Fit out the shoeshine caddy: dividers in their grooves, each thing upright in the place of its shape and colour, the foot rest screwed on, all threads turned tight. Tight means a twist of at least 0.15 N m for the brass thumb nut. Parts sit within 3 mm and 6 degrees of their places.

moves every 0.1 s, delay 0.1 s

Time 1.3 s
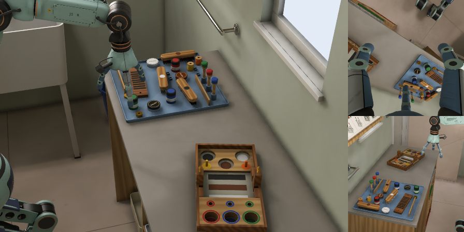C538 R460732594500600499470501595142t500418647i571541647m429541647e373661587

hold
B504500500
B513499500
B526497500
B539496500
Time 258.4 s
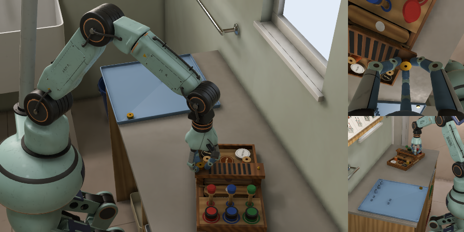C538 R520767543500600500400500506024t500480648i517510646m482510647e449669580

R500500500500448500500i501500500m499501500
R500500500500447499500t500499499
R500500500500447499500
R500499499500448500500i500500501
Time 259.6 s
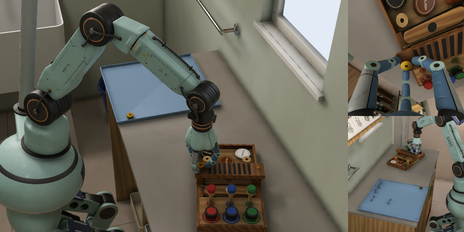C538 R520767543500600500567501426030t500477647i520512647m480511647e449669580

R501500500500447500500
R501500500500448500500
R500500500500447500500
R499500500500447500500
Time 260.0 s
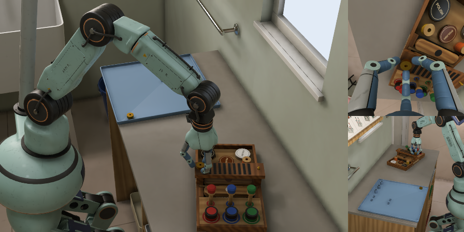C538 R520767543499600500600501497030t500477647i520512647m480511647e449669580

R500500500500447500500
R500500500500448500500
R500500500500448500500
R500500500500447500500
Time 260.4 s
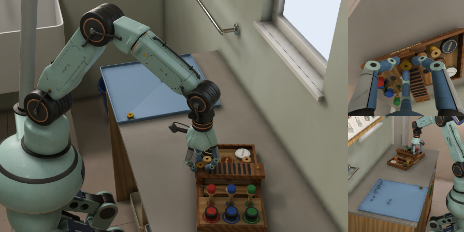C538 R520767543499600500572501570030t500477647i520512647m480511647e449669580

R500500500500447500500
R500500500500447500500
R500500500500447500500
R500500500500448500500
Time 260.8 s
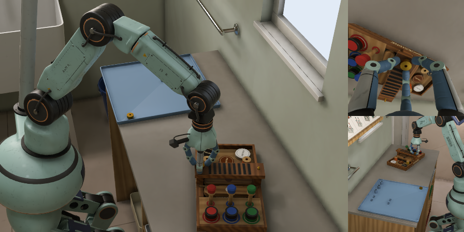C538 R520767543499600500499500600030t500477647i520512647m480511647e449669580

R500500500500447500500
R500500500501451500500
R500500500501470500500
R500500500500490499500
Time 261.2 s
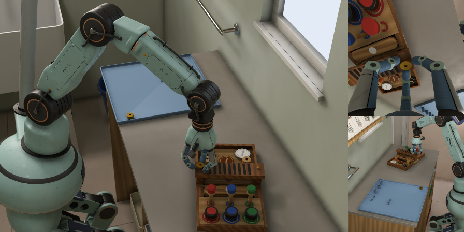C538 R520767543499600500429499571030t500477647i520512647m480511647e449669580

hold
R500500500500500500500
hold
Rt500505500i495497500m505497500
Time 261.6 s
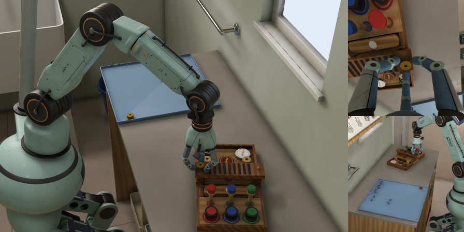C538 R520767543500600500423500564030t500477647i520512647m480511647e449669580

R500500500500501500500
R500500500500503500500t500505500i495497500m505497500
R500500500500507500500t500505500i495497500m501499500
R500500500500513500500t500503499i495497498m505497498
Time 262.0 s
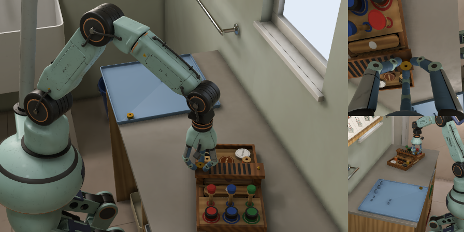C538 R520767543500600500424500566023t500481647i517510647m483510648e449669580

R500500500500524500500t500506497i491495495m509494495
R500500500500535500500t500508496i489494494m511493494
R500500500500544500500t500506497i491496495m509494495
R500500500500549500500t500507497i490495495m509494495
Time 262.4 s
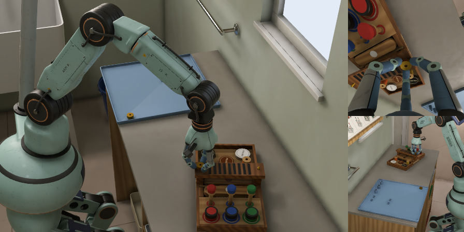C538 R520767543500600500452500588020t500482647i516509647m484509647e449669580

R500500499500551501500t500508496i489495494m510493494
R500499499500552501500i488494494m511492494
R500500500500551500500
R499500500500551500500
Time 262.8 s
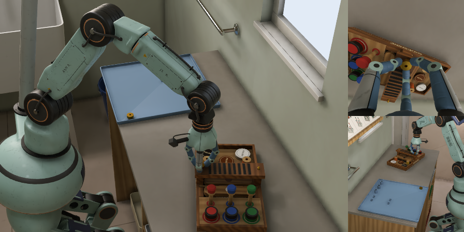C538 R520767543499600500526500597020t500482646i515509647m484509647e449669580

R499499500500552500500
R500499500500552500500
R500499500500552500500
R500499500500551501500
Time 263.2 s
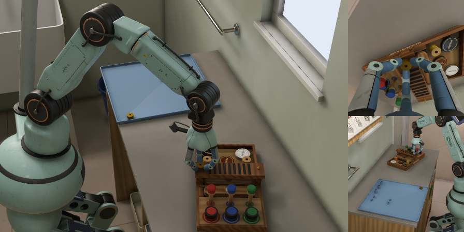C538 R520767543500600500586500550020t500482646i515509647m484509647e449669580

R500499500500551501500
R499500500500551500500
R499499500500551500500
R499499500500551500500
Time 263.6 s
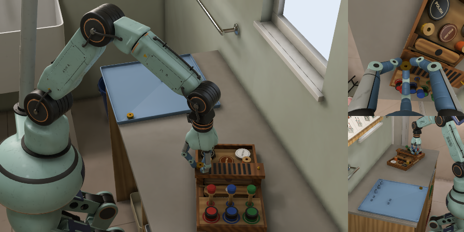C538 R520767543499600500597501475020t500482646i515509647m484509647e449669580

R500500500500552500500
R500499500500552500500
R500499500500552500500
R500499500500552500500
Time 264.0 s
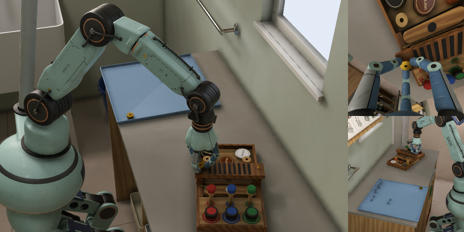C538 R520767543500600500552500414020t500482646i515509647m484509647e449669580

R500499500500551500500
R500500500500551500500
R500500500500551500500
R500499500500551500500
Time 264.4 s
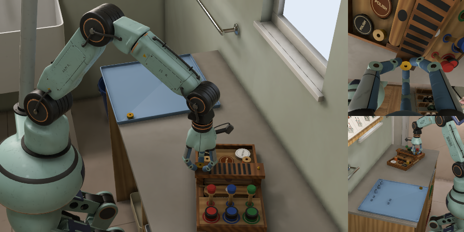C538 R520768543500600500476500403020t500482646i515509647m484509647e449669580

R500499500500552500500
R500499500500552501500
R500499500500552501500
R500500500499551500500
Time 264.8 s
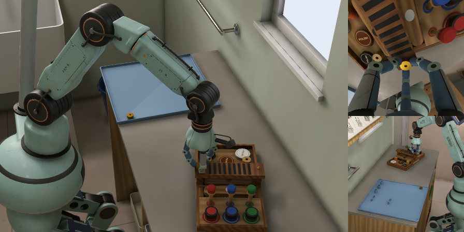C538 R520767543500600500415500448020t500482646i515509647m484509647e449669579

R500499500499551500500
R500499500500549500500
R500500500500530500500
hold
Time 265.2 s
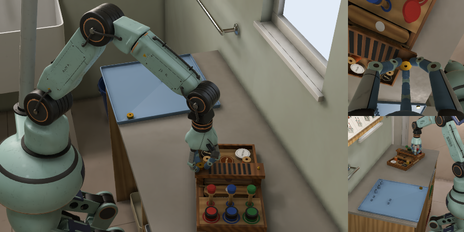C538 R520768543500600500402500521020t500482646i515509647m484509647e449669580

hold
R500499500500500500500
Rt500506497i491495495m509495496
R500499500500498500500t500502499i497498499m503498499
R500499500500495500500t500499500i501501500m499500500
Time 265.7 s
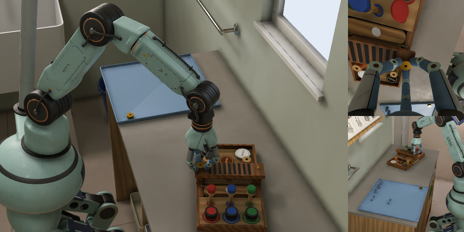C538 R520767543500600500405500530020t500482646i515509647m484509647e449669580

R500499500500484500500t500497500i503502500m497502500
R500500500500471500500t500496500i503502500m497502500
R500500500500460500500t500497500
R500500500500451500500t500499500i502501500
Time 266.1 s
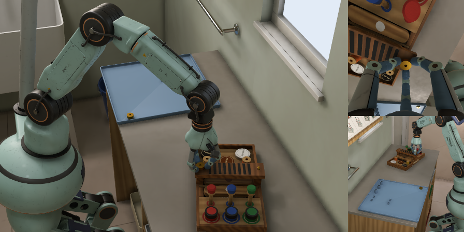C538 R520767543500600500400500506026t500479646i518511647m482510647e449669580

R500500500500448500500
R500500500500447500500
R500500500501446500500
R500500500501446500500
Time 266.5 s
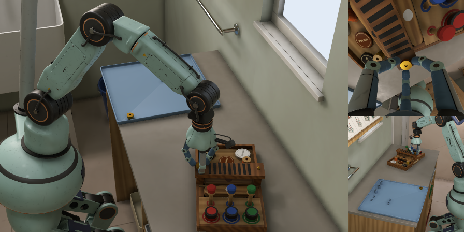C538 R520767543500600499424499435029t500477646i519512647m480511647e449669580

R500500500500447500500
R500500500500447500500
R500500500500447500500
R500500499500446500500
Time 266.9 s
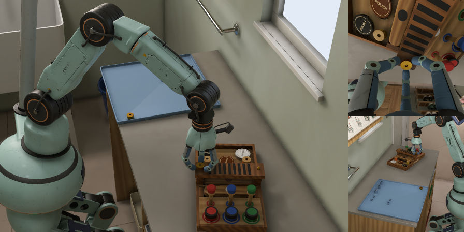C538 R520767543499600500495500400029t500477646i519512647m480511647e449669580

R500500500501446500500
R500500500501447500500
R500500500500448500500
R500500500500447500500
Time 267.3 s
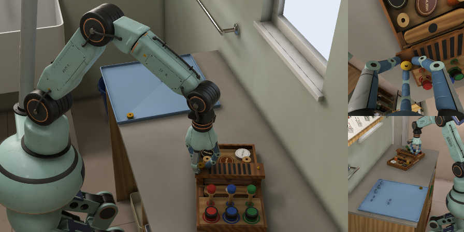C538 R520767543499600500569501428029t500477646i519512647m480511647e449669580

R500500500500446500500
R500500500500447500500
R500500500501447500500
R500500500501446500500
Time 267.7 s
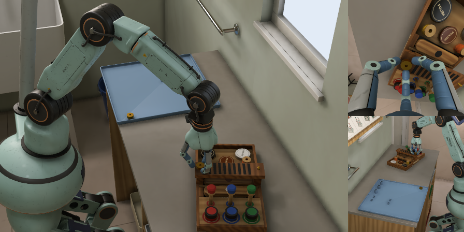C538 R520767543499600500600501500029t500477646i519512647m480511647e449669580

R500500500500447500500
R500500500500447499500
R500500500500447499500
R500500500500447500500
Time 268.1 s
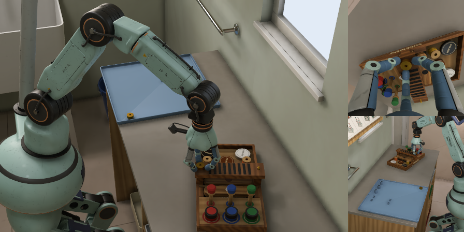C538 R520767543500600500569500573029t500477646i519512647m480511647e449669580

R500500500500447500500
R501500500500450500500
R500500500500469500500
R500500500500489500500
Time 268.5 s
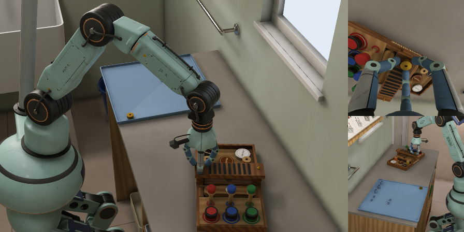C538 R520767543499600500497500600029t500477646i519512647m480511647e449669580

hold
R500500500
Rt500506500i495496499m506497499
R500500500500501500500t500511500
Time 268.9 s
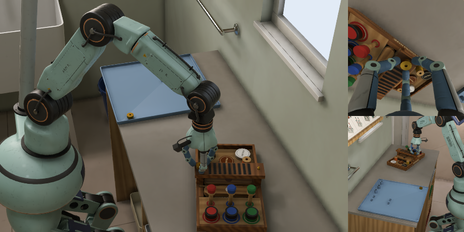C538 R520767543499600500488500599029t500478646i519512647m480511647e449669580

R500500500500503500500t500505500i495497500
R500500500500507500500t500501499i499499499m502499499
R500500501500513500500t500506496i491495495m509494495
R500501501500524500500t500512493i484491491m515490491
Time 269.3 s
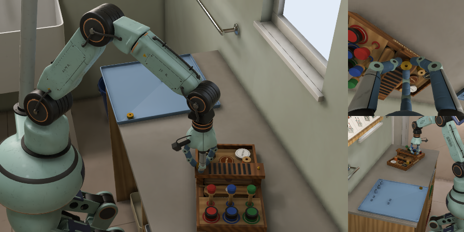C538 R520767543499600500496500600022t500481647i517509647m484510647e449669580

R500500500500535500500t500516492i480490489m519488489
R500500500500542500500i481491490
R500499500500547500500i481492490
R500499500500549500500m517488489
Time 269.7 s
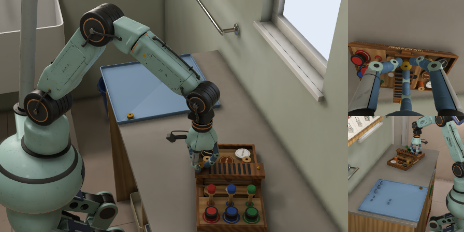C538 R520767543500600500548500588019t500483646i516507646m485509646e449669580

R500500500500549500500i481493490
R500499500500549501500
R500499500500549501500
R501500500500549500500
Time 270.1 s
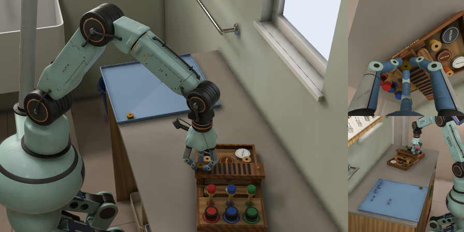C538 R520767543499600500595501532019t500483646i515508646m485509646e449669580

R500499500500549500500
R500499499500548500500
R500500499500549500500
R500499500500549500500
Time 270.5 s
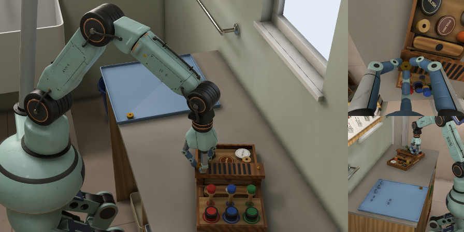C538 R520767543499600500591501459019t500483646i515508646m485509646e449669580

R500499500500547500500
R500500499500541500500
R500500499500534500500
R500499500500530500500
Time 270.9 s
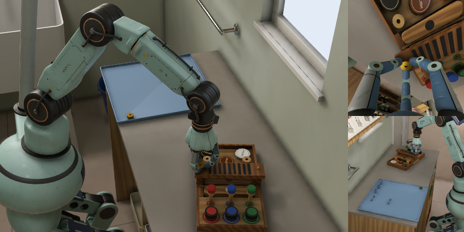C538 R520768543500600500547500412019t500483646i515508646m485509646e449669580

R499499500500530500500
R499500500500530500500
R500499500500530501500t500514493i480494489m517487489
R500499500500530501500
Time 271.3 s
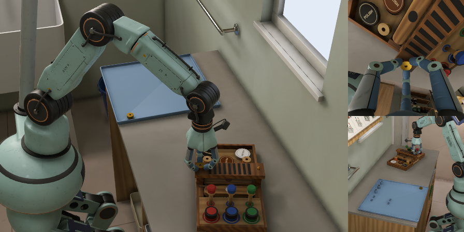C538 R520768543500600500503500400019t500483646i516507646m485510646e449669580

R499500500500530500500
R499499500500530500500
R499499500500530500500i479496489m516485489
R500500500500530500500
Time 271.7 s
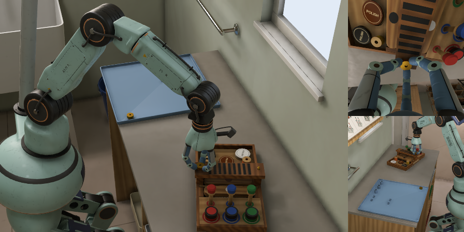C538 R520767543500600500459500409019t500483646i516506646m486510646e449669580

R500499500500529500500
R499499500500521500500i478498489m514483489
R499500500499514500500
R500500500499511500500i480496490m512481490
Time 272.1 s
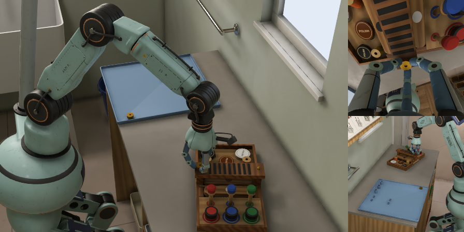C538 R520768543500600500430500429018t500482646i514509645m488511645e449669580

R500499500500510500500
R500500500500498500500i481494490m511480490
hold
hold
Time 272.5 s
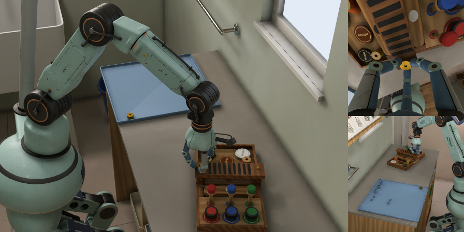C538 R520768543500600500427500432018t500482646i514510645m487511646e449669580

hold
Ri483493491m511480490
Rt500511495i488495494m509486493
Rt500503499i496498499m502496499
Rt500499500i501501500m499501500
Rt500497500i502502500m497501500
Rt500496500i503503500m496501500
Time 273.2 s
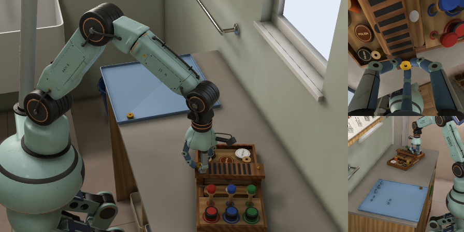C538 R520767543500600500427500432022t500480647i515510646m486512646e449669580

hold
Ri502501500m498501500
Rt500499500i502500500m497500500
R500498500t500499500i502500500m497500500
R500489500t500499500i503500500m497499500
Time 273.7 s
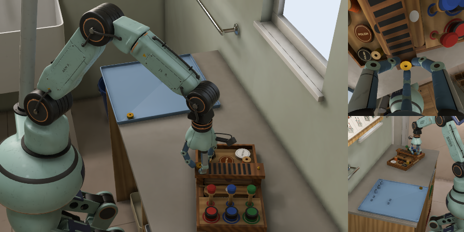C538 R520768543500600499427500432029t500477647i518512646m482513646e449669580

R497480504500498500500t500499500
R488478519500494500500
R478482534500491500500m499500500
R472490542500488500500
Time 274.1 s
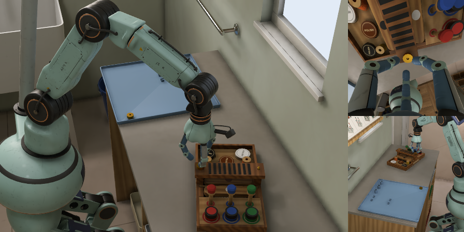C538 R518761546500600500430500429032t500476647i521512646m480512646e445666583

R469498545500487501500
R470503545501486501500
R470504545501485500500
R469504545501484500500
